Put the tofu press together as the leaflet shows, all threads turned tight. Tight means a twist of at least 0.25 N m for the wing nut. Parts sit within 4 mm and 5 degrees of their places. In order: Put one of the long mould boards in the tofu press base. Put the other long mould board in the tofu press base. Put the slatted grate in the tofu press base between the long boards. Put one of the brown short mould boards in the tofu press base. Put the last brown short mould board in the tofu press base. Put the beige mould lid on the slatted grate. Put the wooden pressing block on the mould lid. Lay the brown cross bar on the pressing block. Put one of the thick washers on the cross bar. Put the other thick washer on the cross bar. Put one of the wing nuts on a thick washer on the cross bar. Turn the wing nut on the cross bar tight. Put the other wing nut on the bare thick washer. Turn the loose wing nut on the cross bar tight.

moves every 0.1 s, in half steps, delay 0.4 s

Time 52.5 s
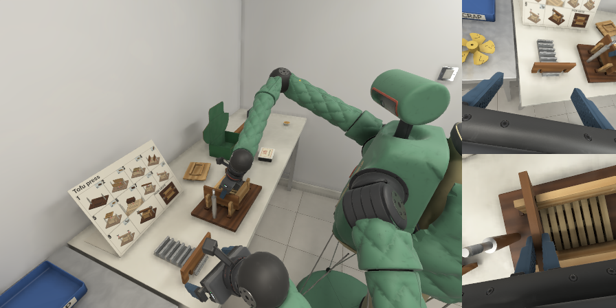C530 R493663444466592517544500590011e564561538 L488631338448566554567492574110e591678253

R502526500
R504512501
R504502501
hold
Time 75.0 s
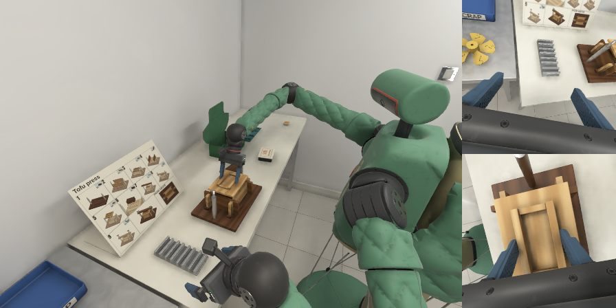C530 R499657462485593467410500543065e587587576 L488631338448566554567492574110e592679253

hold
R504498501500500500518
hold
hold
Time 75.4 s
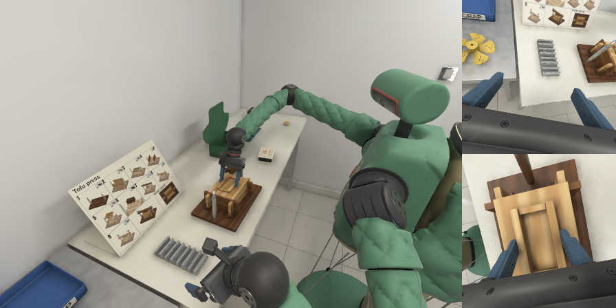C530 R499661462484593467410500543066e587589576 L488631338448566554567492574110e592679253

hold
hold
hold
hold
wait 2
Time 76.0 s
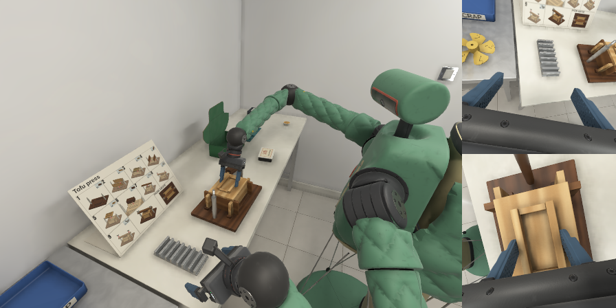C530 R499661462484593468410499543065e587589576 L488631338448566554567492574110e592679253

hold
R502470500
R502446502
R496444512e505472497
R488462526502502500478e504482499
R474478551502506500500e509500507
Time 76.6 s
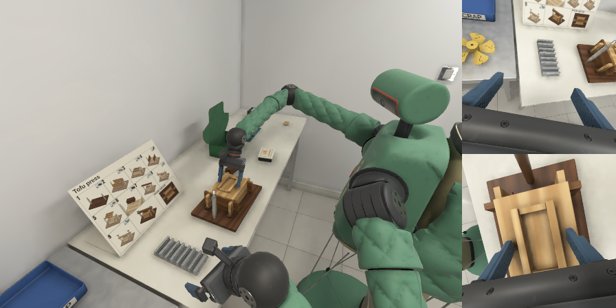C530 R499661462484593467410500543083e587590576 L488631338448566554567492574110e592679253

R465492572500508498500e514512514
R466506588500508498500
R474514593502508500500
R484518595502508500500
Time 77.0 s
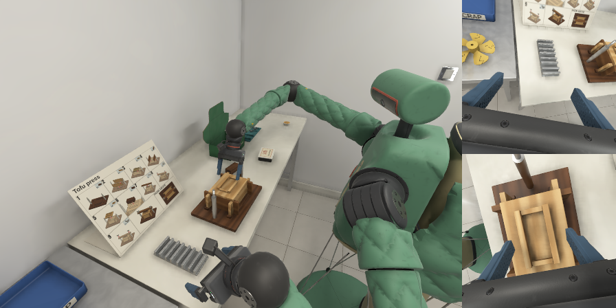C530 R498652464484593468410499544083e589584576 L488631338448566554567492574110e592679253

R491522596502508500500
R504524596502510500500e538516528
R514526595502510500500
R526524595502510500500
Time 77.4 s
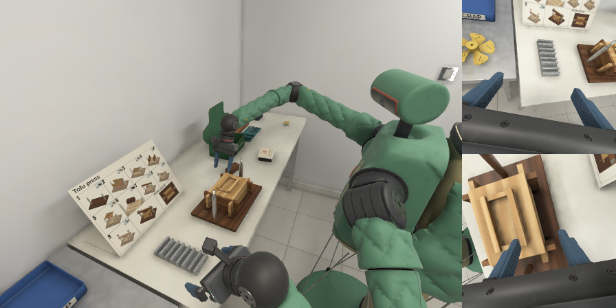C530 R490653482483594470413500549061e594587581 L488631338448566554567492574110e592679253

R537524591502508498500
R546524586502508498500
R550524581502508498500e564514532
R545516563500506500500e549508522
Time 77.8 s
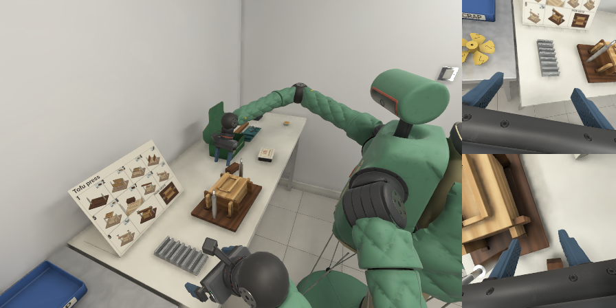C530 R490658503481594472416500555061e605591589 L488631338448566554567492574110e592679253

R536510546500504500500
R521506523
hold
hold
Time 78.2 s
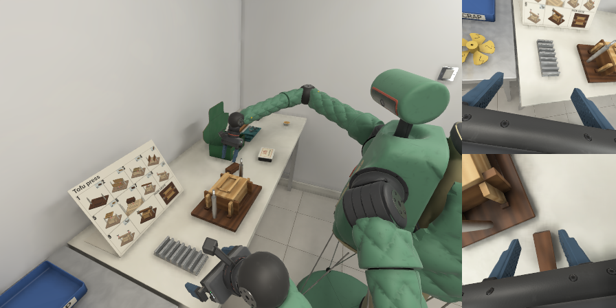C530 R499664521480595474420500560061e619595596 L488631338448566554567492574110e592679253

hold
R504512501
R504532503
R504546503
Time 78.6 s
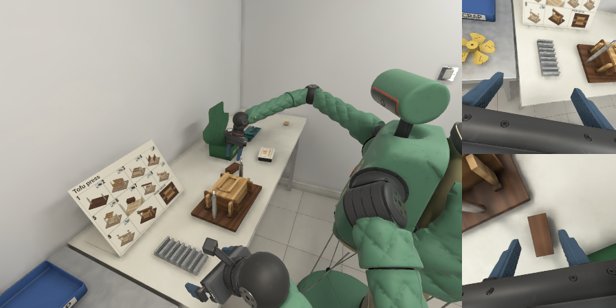C530 R504666527480595474421500561061e626595599 L488631338448566554567492574110e592679253

R504548501
R504542501
R502530500
R502524500e488506496
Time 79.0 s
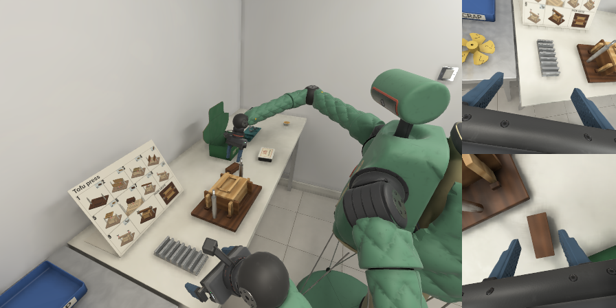C530 R504670527480595475421500561061e625597599 L488631338448566554567492574110e592679253

R502520500e488506496
R502510500
hold
hold
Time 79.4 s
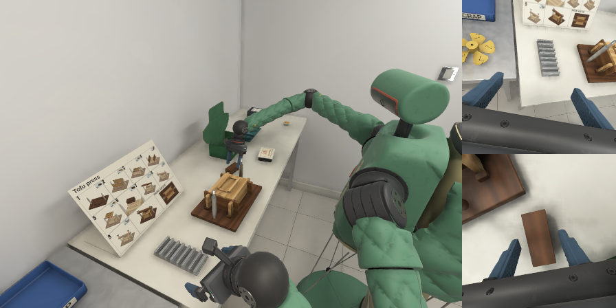C530 R504679528480595475421500561061e625602599 L488631338448566554567492574110e592679253

R502496500500500500460
R502498500500500500460
R502498500500500500460
R504498501500500500460
R502492500
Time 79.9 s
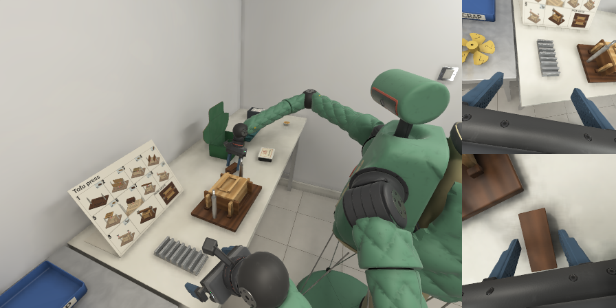C530 R504682528480595475421500561061e624603599 L488631338448566554567492574110e592679253

R500466498
R497440493
R487428480500498500500
R475430464500496500500
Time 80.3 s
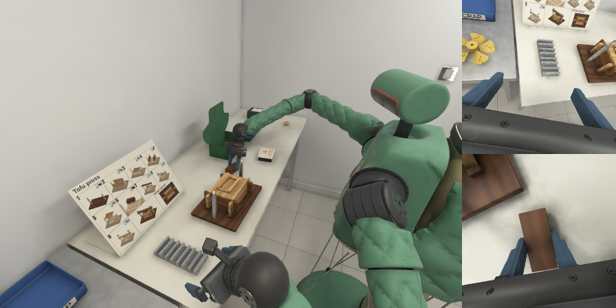C530 R504682528480595475421500561039e624603599 L488631338448566554567492574110e592679253

R464434446500494500500e442468471
R458436431500494500500e429468463
R460440419500494500500e429470461
R467444412500492502500e428474457
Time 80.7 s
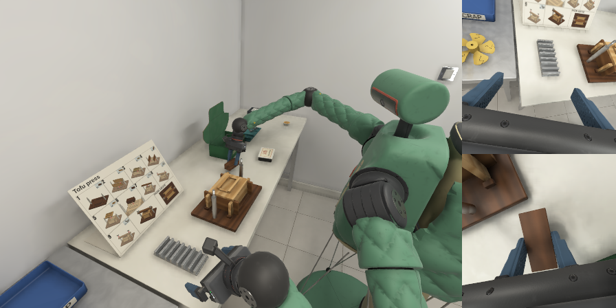C530 R502672526480595474421500561039e623598598 L488631338448566554567492574110e592679253

R478448408500492502500e434476458
R488450405500492502500e440476458
R499452401500490500500e442476457
R511458401500490500500e449478460
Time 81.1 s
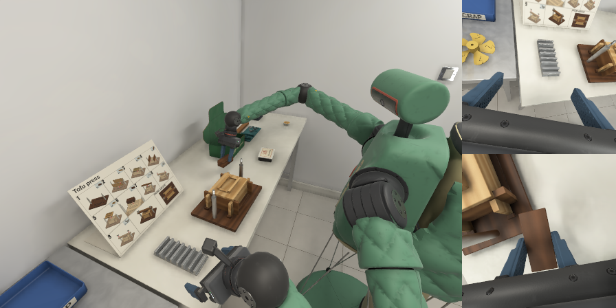C530 R493659511482595474418500557039e610591592 L487631338448566554567492574110e592679253

R524464398498490500500e453478461
R535474400498492500500
R542492411500492500500
R541508427500494502500
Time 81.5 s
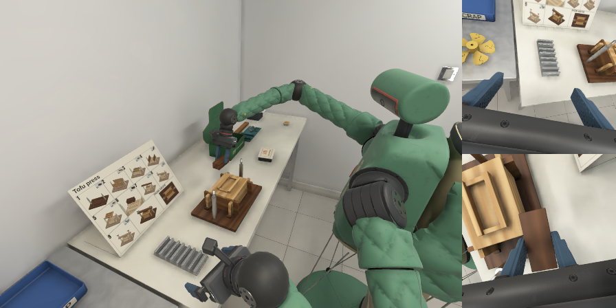C530 R489649490483595473415500552039e598584583 L488631338448566554567492574110e592679253

R530524452498496502500
R518532476
R509524493
R504506501500500500500
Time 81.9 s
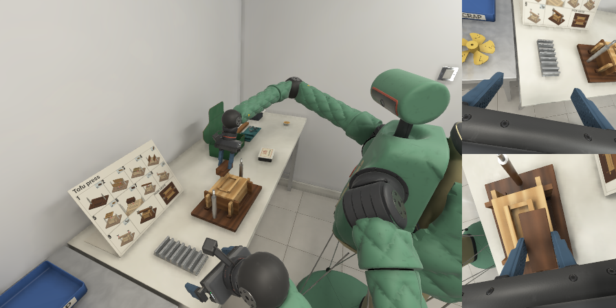C530 R495644469485595472411500546039e590579576 L488631338448566554567492574110e592679253

hold
hold
R502504498
R502512500500498500500
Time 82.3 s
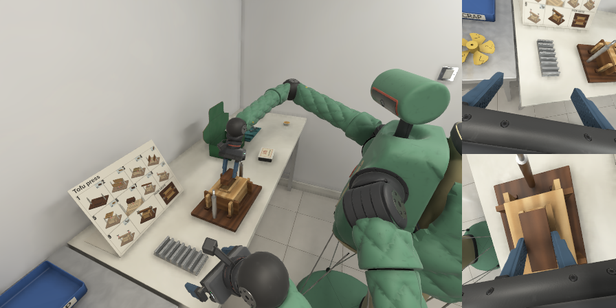C530 R499650462485595471411500545039e588582575 L488631338448566554567492574110e592678253

R502518500
R502522500
R502520500e491508495
R504518501
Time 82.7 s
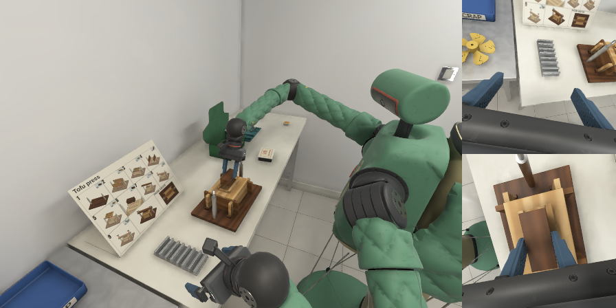C530 R499651462485595471410500545039e587582575 L488631338448566554567492574110e592679253

R504510501
hold
hold
R502498500500500500523
